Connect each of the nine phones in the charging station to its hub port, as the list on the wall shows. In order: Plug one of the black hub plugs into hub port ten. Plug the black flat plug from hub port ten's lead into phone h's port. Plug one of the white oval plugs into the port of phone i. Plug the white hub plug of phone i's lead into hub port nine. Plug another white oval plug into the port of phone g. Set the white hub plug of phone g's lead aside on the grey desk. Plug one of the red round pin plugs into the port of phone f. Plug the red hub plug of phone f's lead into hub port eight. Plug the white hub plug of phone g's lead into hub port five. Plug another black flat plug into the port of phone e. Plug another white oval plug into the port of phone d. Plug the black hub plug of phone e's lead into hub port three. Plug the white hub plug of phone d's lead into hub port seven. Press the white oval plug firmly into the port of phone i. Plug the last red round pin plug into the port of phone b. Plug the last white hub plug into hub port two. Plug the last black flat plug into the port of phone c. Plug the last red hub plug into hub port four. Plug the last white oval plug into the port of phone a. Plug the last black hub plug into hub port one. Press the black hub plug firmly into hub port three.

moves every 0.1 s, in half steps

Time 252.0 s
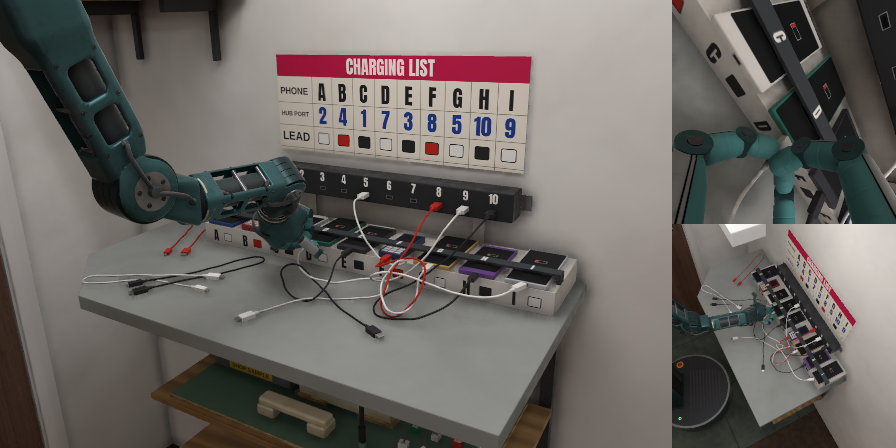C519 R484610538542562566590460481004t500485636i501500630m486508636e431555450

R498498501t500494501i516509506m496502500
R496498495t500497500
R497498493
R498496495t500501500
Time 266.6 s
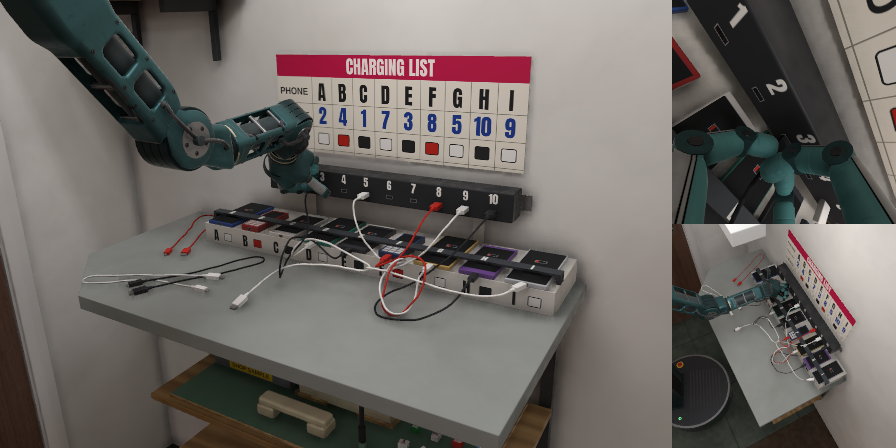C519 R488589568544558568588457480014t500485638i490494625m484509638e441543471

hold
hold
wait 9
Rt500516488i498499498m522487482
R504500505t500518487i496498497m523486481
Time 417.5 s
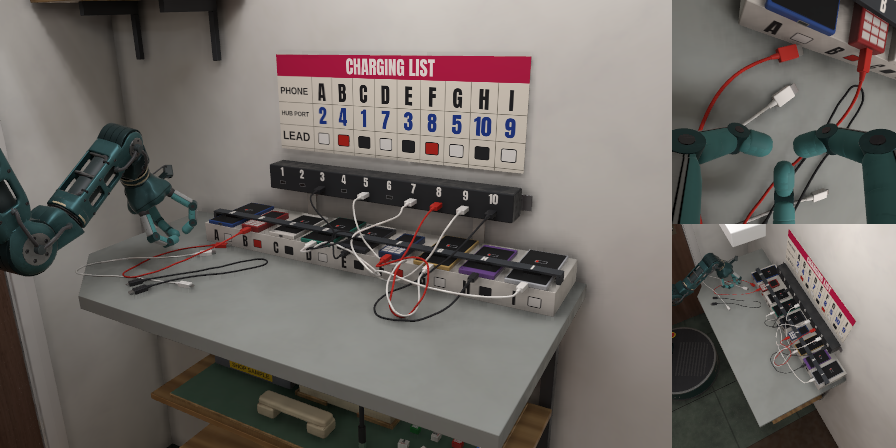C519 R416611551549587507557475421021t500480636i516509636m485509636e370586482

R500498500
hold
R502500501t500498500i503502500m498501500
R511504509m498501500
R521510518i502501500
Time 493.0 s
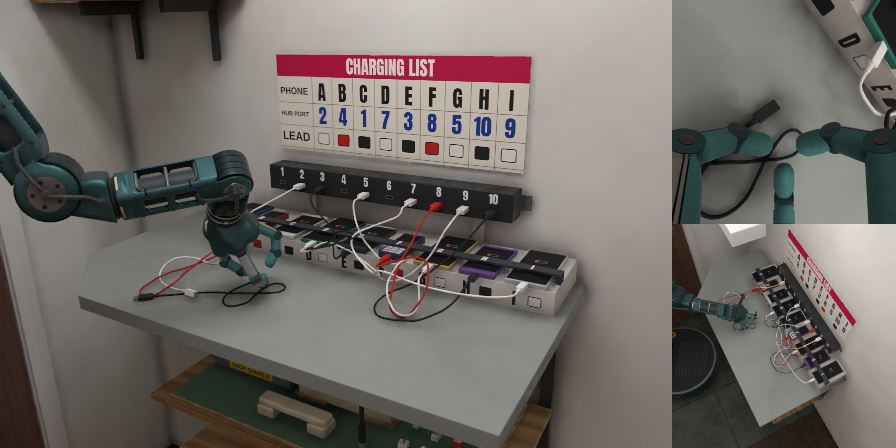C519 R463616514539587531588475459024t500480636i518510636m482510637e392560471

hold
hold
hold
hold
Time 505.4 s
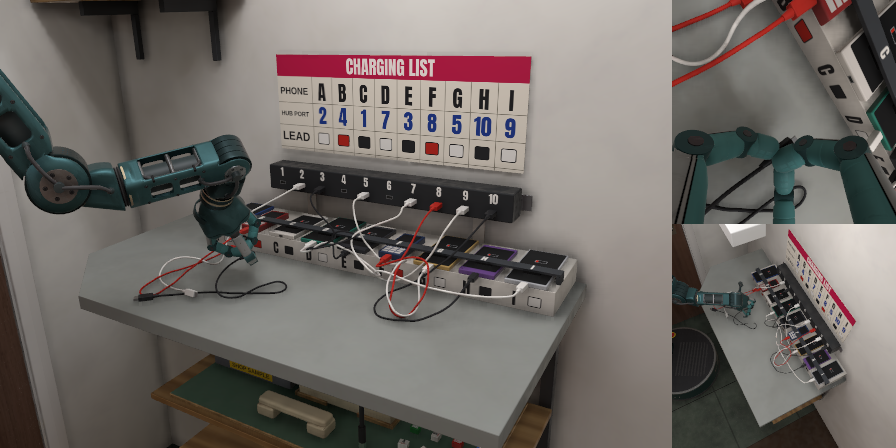C519 R455611531530586541595476481005t500486636i499499630m486508636e394558477

R537478560504478502500
R533498558501482503500
R526508544501488503500
R518512530
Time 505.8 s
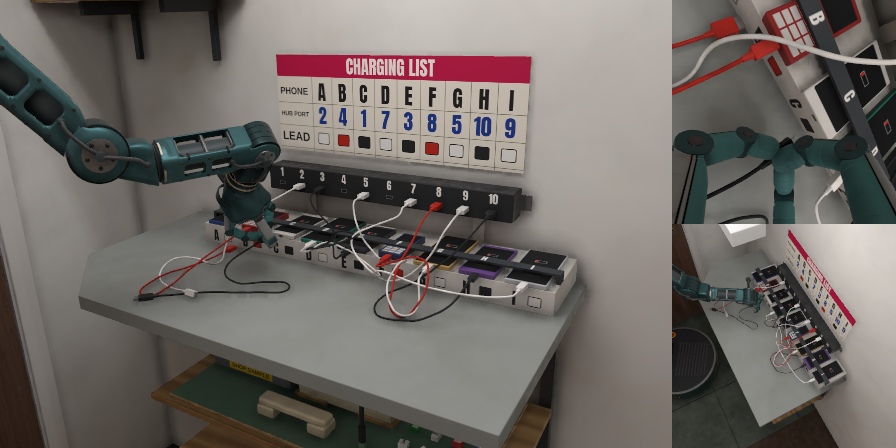C519 R462609543523586546597478493004t500486636i499499630m486508636e407548485

R510510517
R508506512
R508506512
R506504507
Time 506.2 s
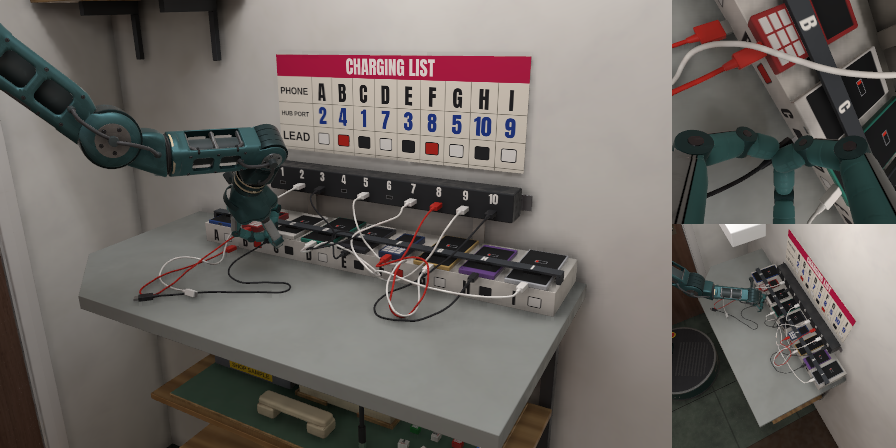C519 R463611546523586547597478494004t500486636i499499630m486508636e410544488

R503502503
hold
hold
hold
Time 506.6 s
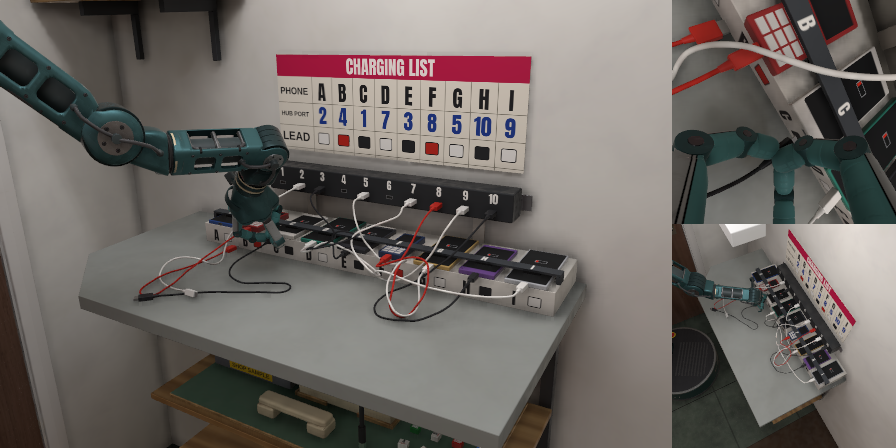C519 R464611546523586547597478493004t500486636i499499630m486508636e411544489

R505502502496500500500
R508502506492498499500
R507500510494498499500
R506500507
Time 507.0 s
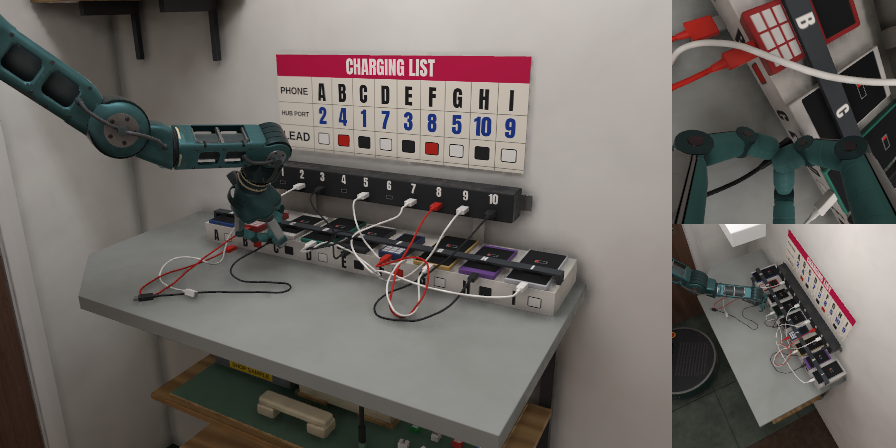C519 R465611547522587543597477495005t500486636i499499630m486508636e413541491

R505498504
hold
hold
R500502500
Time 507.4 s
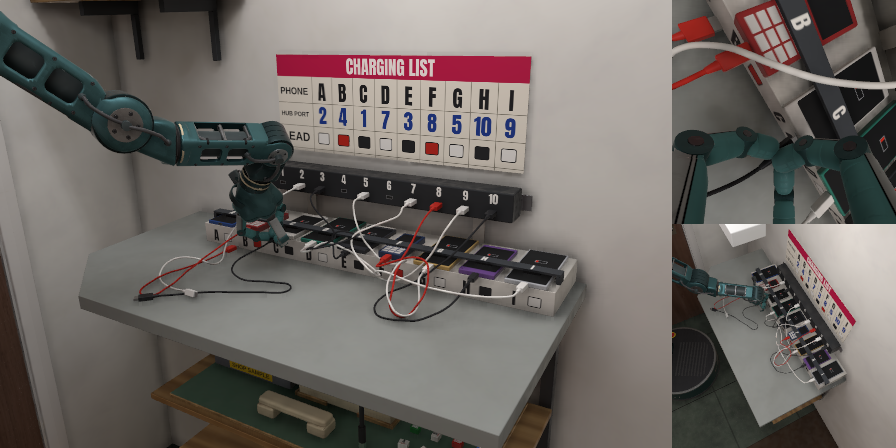C519 R466611548523587543597477495005t500486636i499499630m486508636e414539492

R501502503
R502500505
R502498505
R503498503
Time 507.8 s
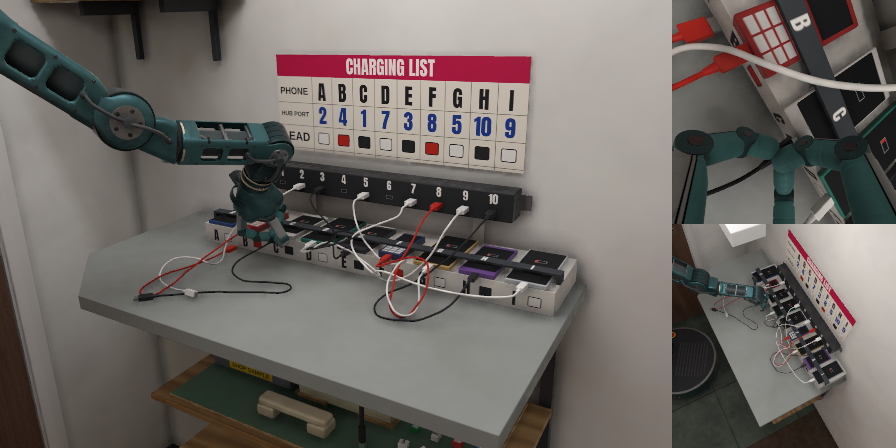C519 R466612548522587543597478495005t500486636i499499630m486508636e415539492

R503500503
hold
hold
hold
hold
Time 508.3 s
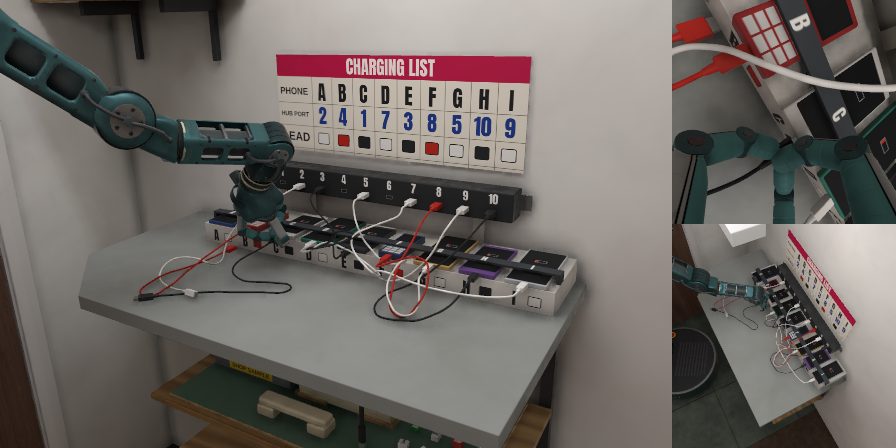C519 R466612549522587543597478495005t500486636i499499630m486508636e415538492

R500500500
hold
R502502501
hold
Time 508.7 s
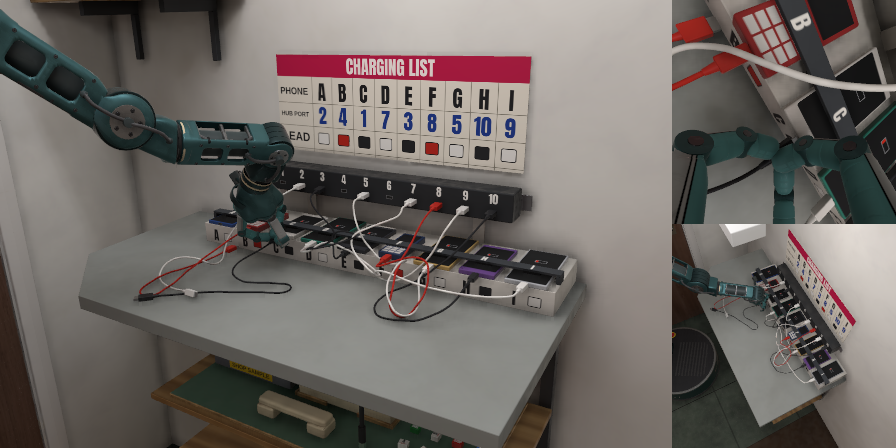C519 R466612548522587543597477495004t500486636i499499630m486508636e415538492

R503498503t500511492m512492492
hold
R504498506
hold
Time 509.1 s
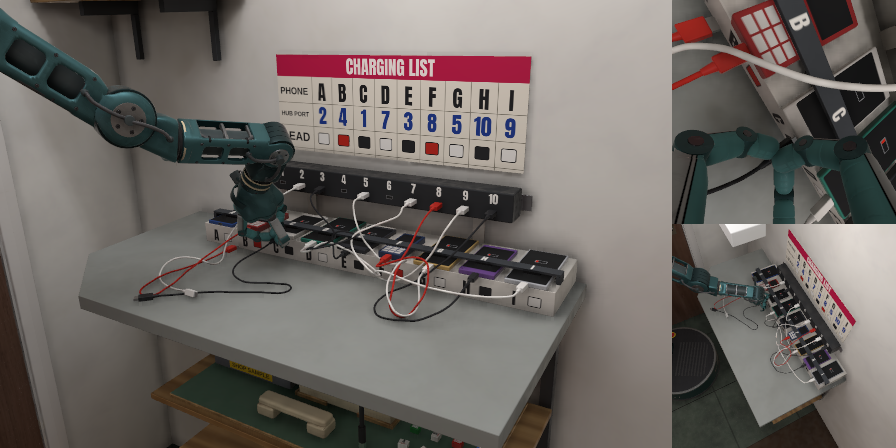C519 R466612549522587543597478495005t500486636i498499630m486508637e415538493

hold
hold
R502500505501500498500
R502500505510500493500
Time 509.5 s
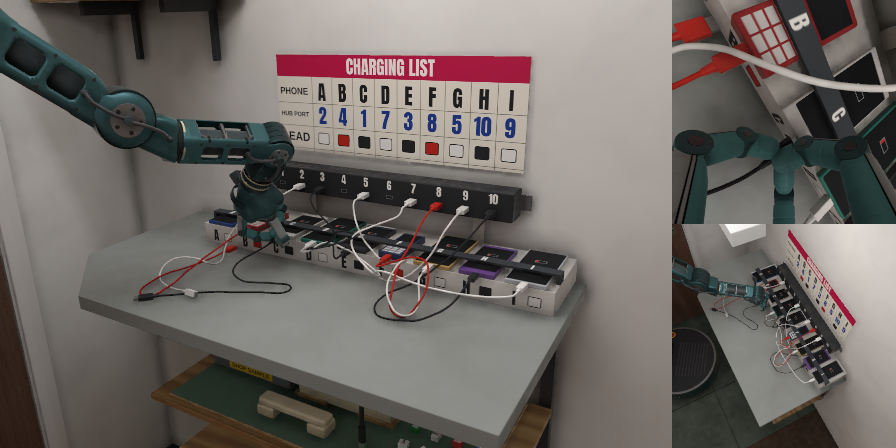C519 R466612549523587543597477495005t500486636i498499630m486508637e415538493

R503500503519500486500
R502498501527500483500
R498496499530500481500
R500498500530500481500
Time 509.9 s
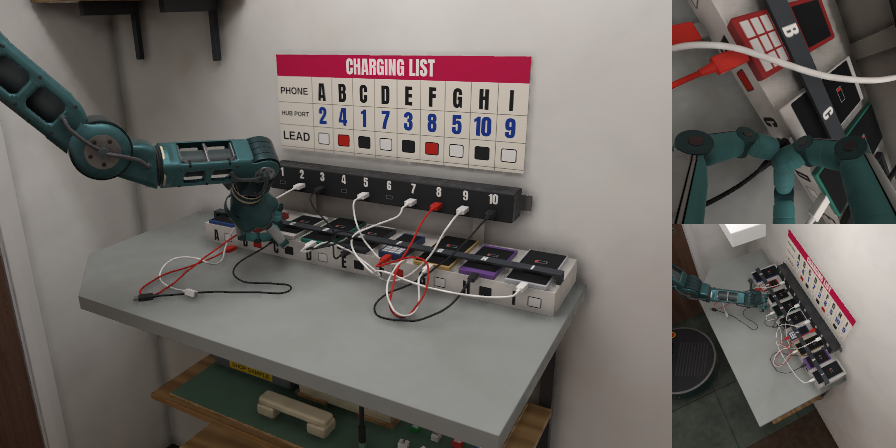C519 R466611549533573560594466489004t500486636i498499630m486508637e407548485

R500500500528500482500
R500500500521500487500
R500498500512500492500
R502500501506500496500
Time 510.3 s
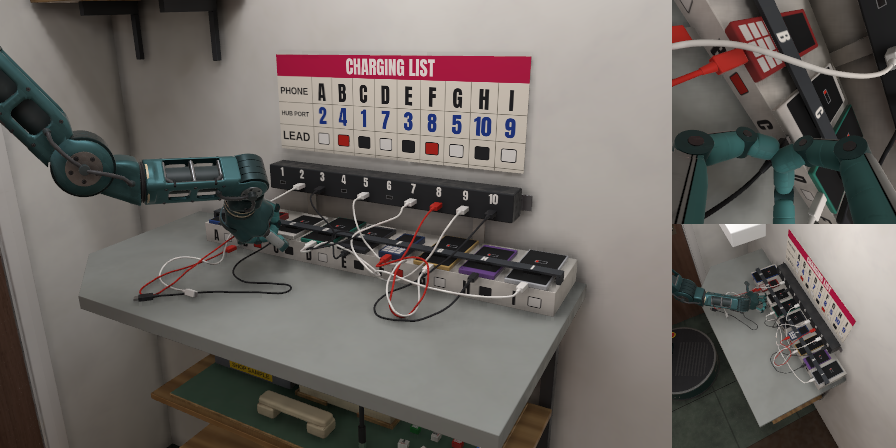C519 R466611549539562568591460485005t500486636i498499630m486508637e401553481

R501500503
hold
Rm512492491
hold
Rt500513490i495497495m515490488
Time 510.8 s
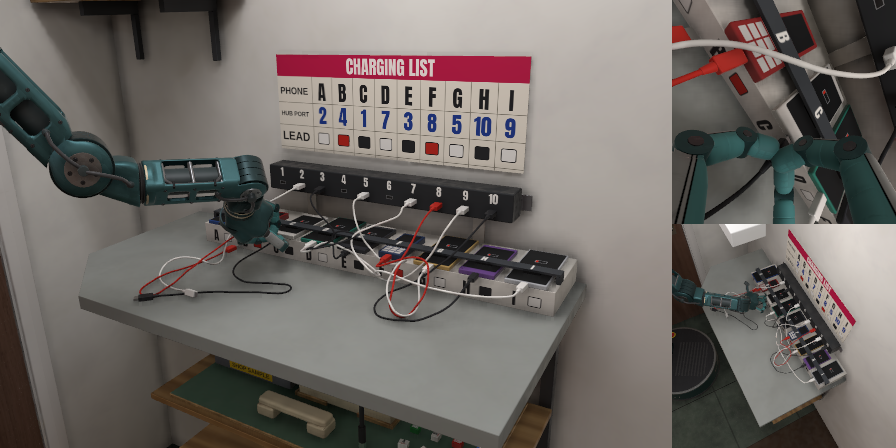C519 R466611549539561569590460484005t500486636i498499630m486508637e401554480

Rt500515488i492496492m518488484
Rm518488484
R503500503t500517487i493496494m520487483
Ri497498499m520487483
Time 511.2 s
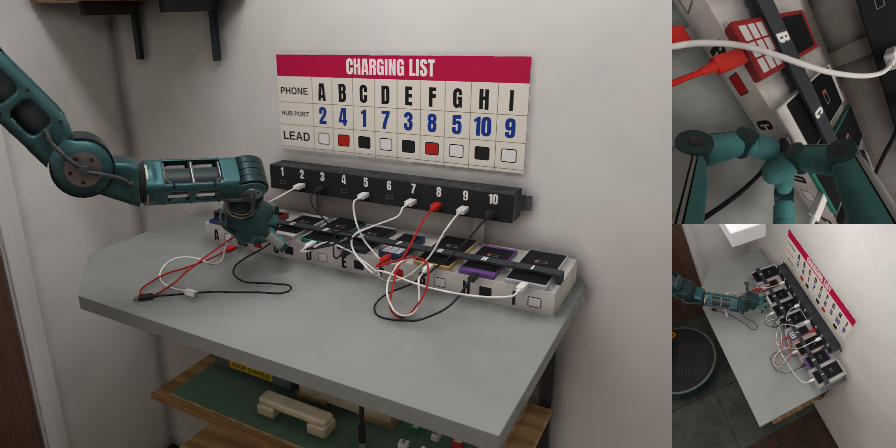C519 R466611549539561569591461484010t500487636i491495623m486508637e401553480

R504498506t500517488m520487483
Rt500516488m521487481
R505498509
R507498510
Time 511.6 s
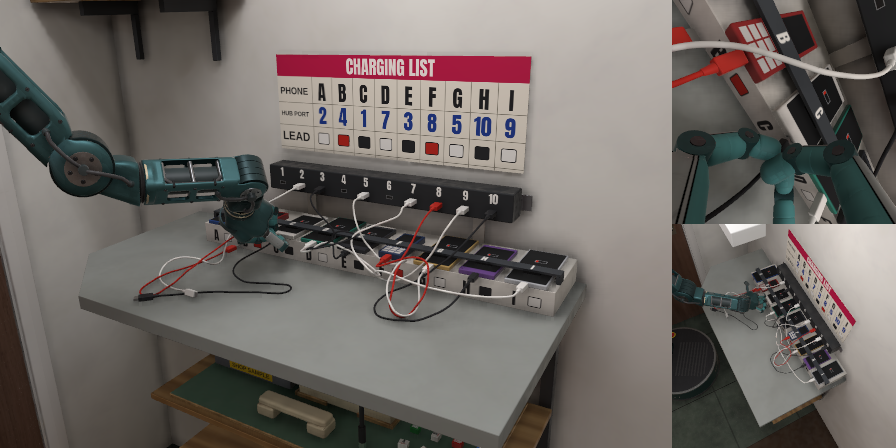C519 R466611549539562569591461484010t500488636i490494623m485509638e401553481

R509498510
R508500512
R510498513
hold
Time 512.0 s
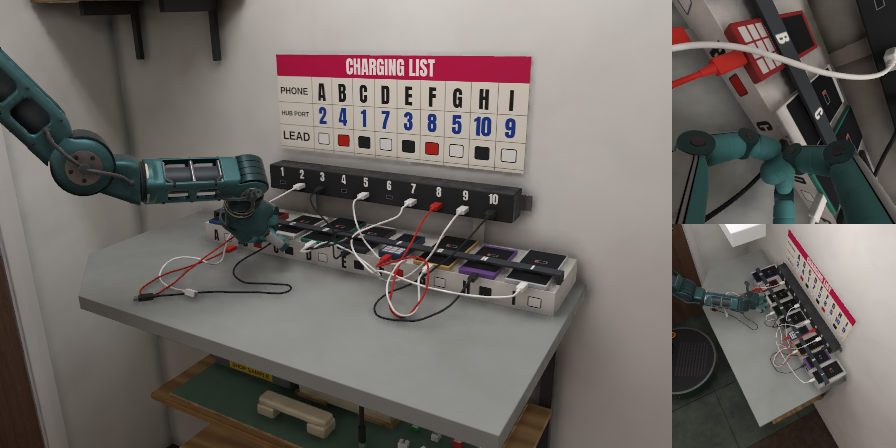C519 R466610549539562569591461484010t500488635i490494623m485509638e402553481

hold
Rt500514490m522487481
hold
R507500510
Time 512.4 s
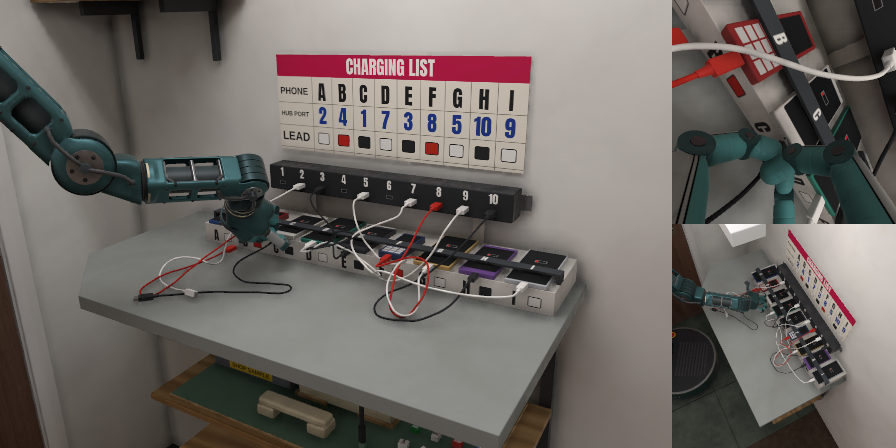C519 R466610549539562569591461484010t500488635i490494623m485509638e402553481

hold
Rt500513491i501501501m521487481
R504500506t500512493i502501503m520488483
R502500505t500511494i503502504m519489484
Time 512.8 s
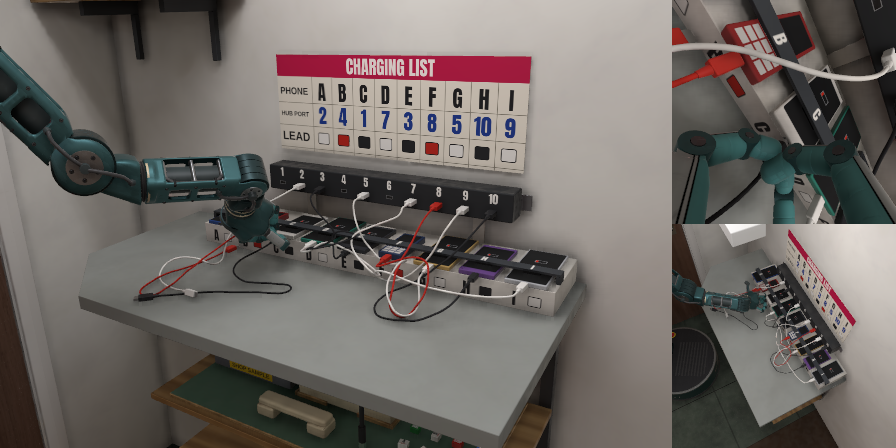C519 R466610549539562569590460484010t500488635i491495624m485509638e402553481

R501500503499500497500t500510494i504502504m518489484
R501500503496500494500m518490485
R501502503495500491500t500509494i504502504
R501502503495500491500m517490485
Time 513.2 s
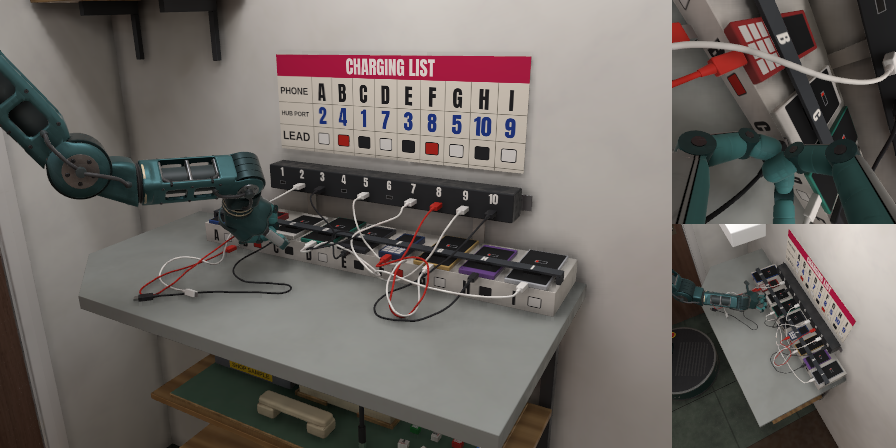C519 R466610549542561567589456485009t500488636i492495625m485509638e400554481

hold
R501502503
R501502503498500499500
Rt500509495i504502504
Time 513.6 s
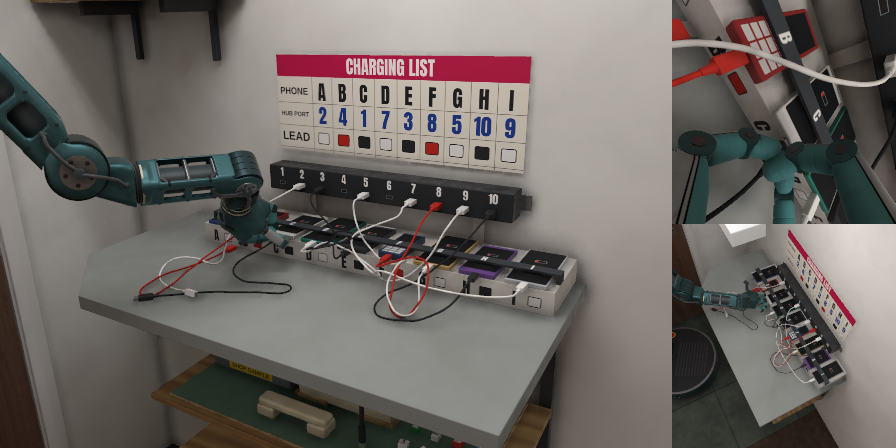C519 R466610549543561566588454486009t500488636i492495625m485509638e399555481

hold
hold
hold
hold
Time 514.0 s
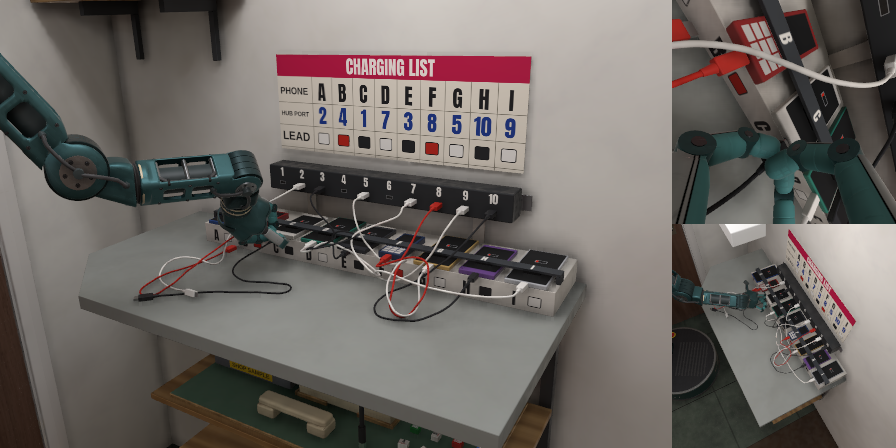C519 R466610550543561566588454486008t500487638i494496626m486508637e399555481

hold
Rt500510492m516492487
hold
hold
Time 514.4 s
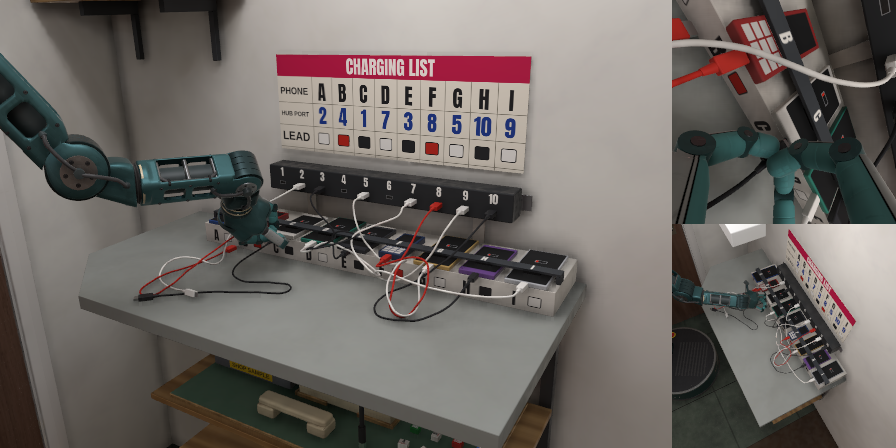C519 R466610550543561566588454486007t500486638i495497627m487508636e399555481

R504500502499498506500t500511491m515492489
R504500502500498511500
R504498502500496515500
R504498502498496519500
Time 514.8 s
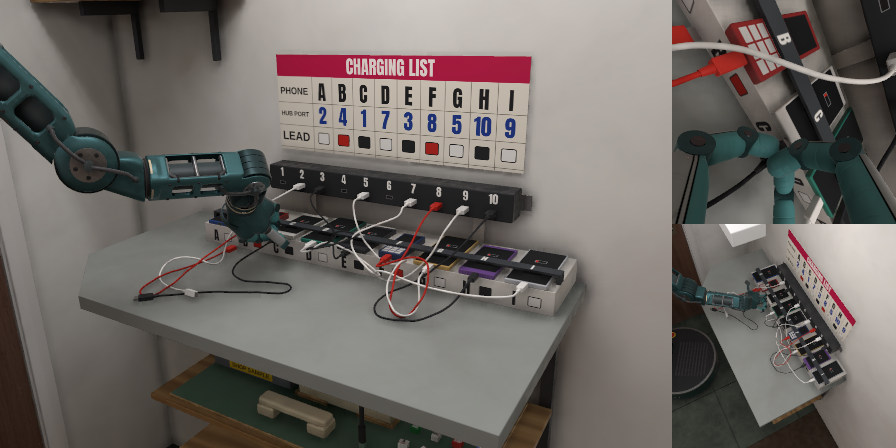C519 R466610549536565567592462488007t500486638i495497628m487508636e402552482

R505498502498496519500
R504498502499496517500
R504498502499498513500
R502498501499498508500
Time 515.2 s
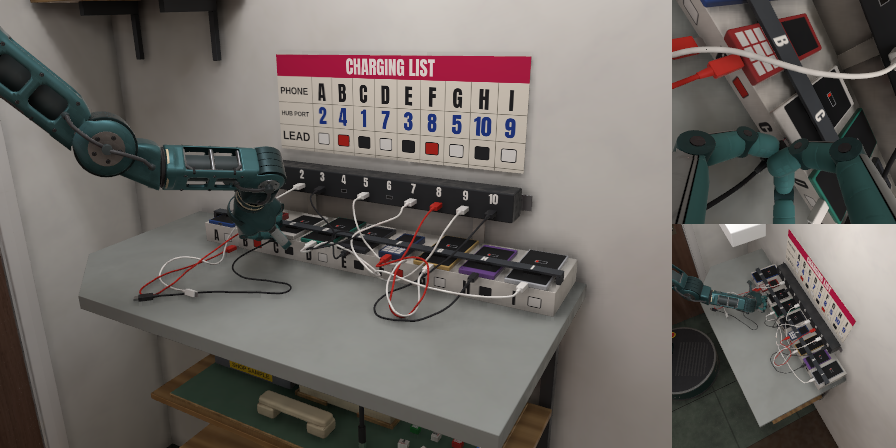C519 R467610549527569567596472490007t500486638i495497628m487508636e410547484

hold
R501500503t500512490m514492490
hold
hold
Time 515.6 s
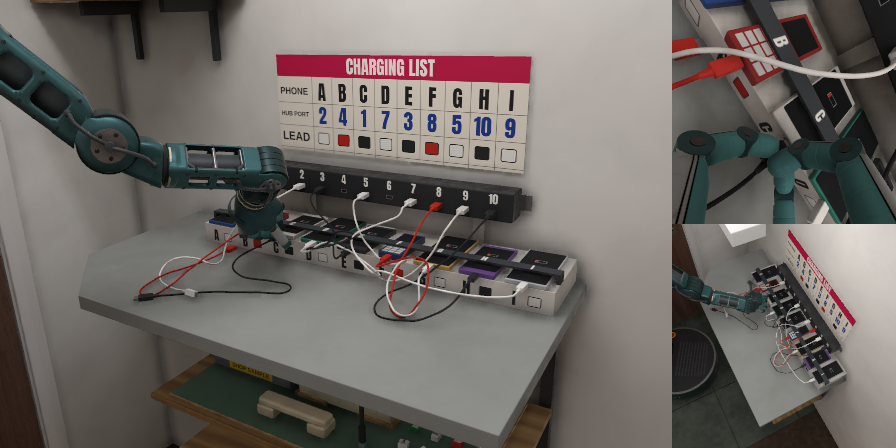C519 R467610549526569567596473491007t500486638i495497628m487508636e411546484

hold
R502500501501500503500
R500500500503500503500
R500500500504500506500
R500502500504500506500
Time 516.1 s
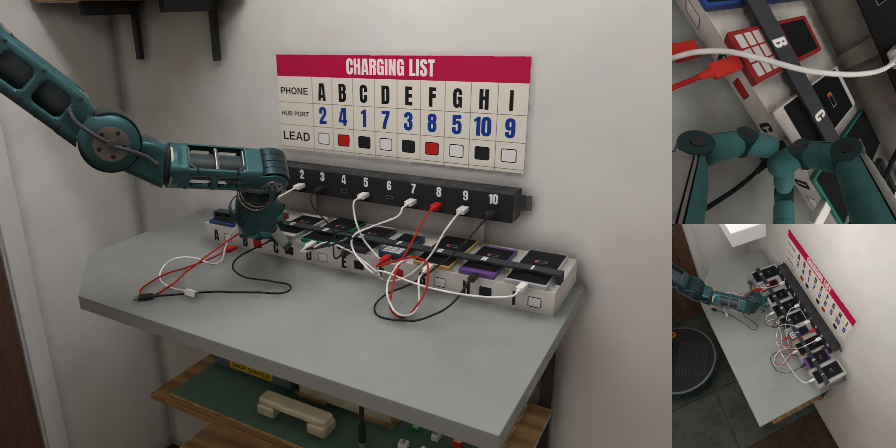C519 R467610549524569569596476490007t500486638i495497628m486508637e412545484

hold
R501500503501500503500
R503500503503500503500t500513489
R503500503504500506500
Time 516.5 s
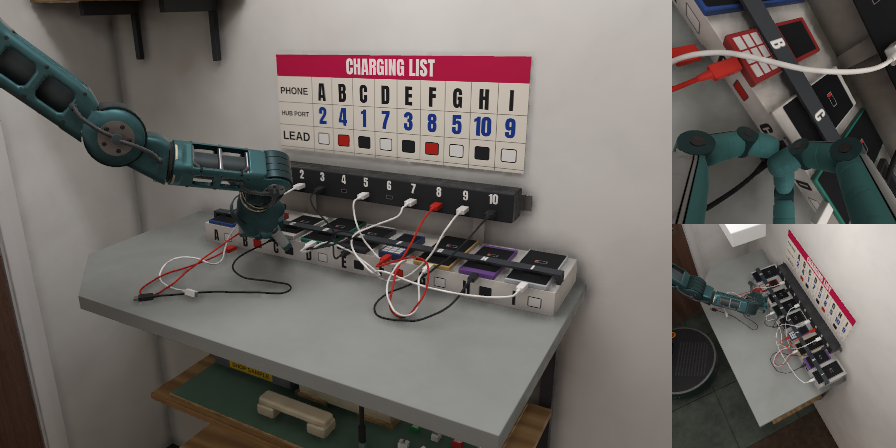C519 R467610549522568570597478490007t500486638i495497628m486508637e414543484

R502500505502500501500
R502500505498498495500
R499500506494500493500
R501500507494500493500
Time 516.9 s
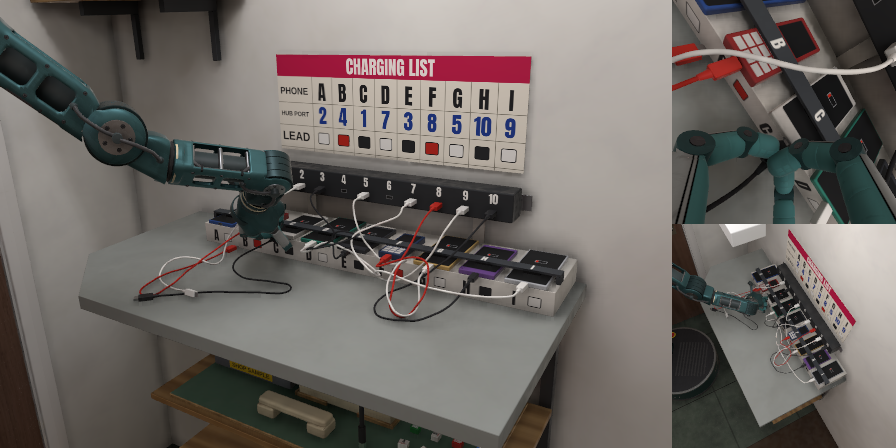C519 R467610549523568570597478490007t500486638i495497628m486508637e413543484

R502500505499500497500
R504500506503500503500
Rt500513489m514492491
R503500508502500501500
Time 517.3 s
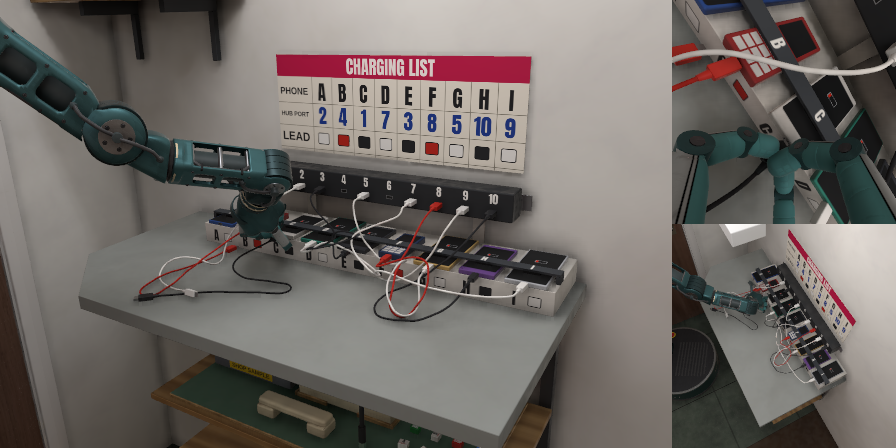C519 R467610549523569569597478490007t500486638i495497628m486508637e414542485

R503500508
hold
hold
R503500508498500495500t500516486i497498497m518490486
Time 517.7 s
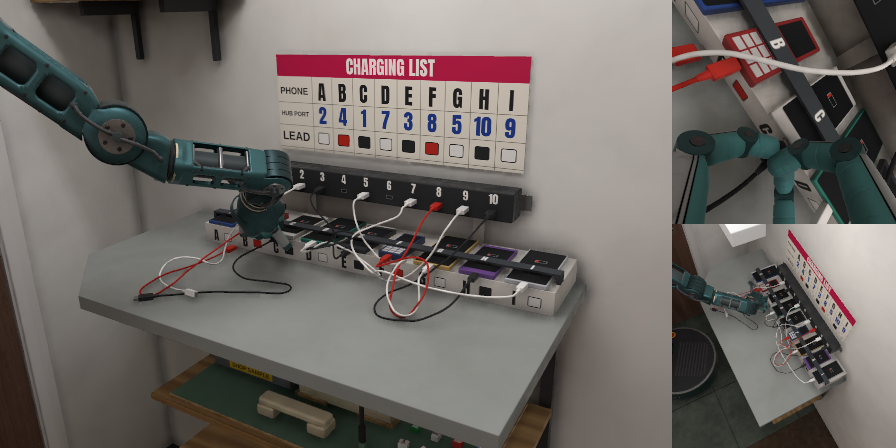C519 R467610550523568569597478490007t500486638i495497628m486508637e414542485

R503500508495500491500i496498496m519489485
R502500510494500489500t500517485
R502500510494500489500
R504500511495500491500
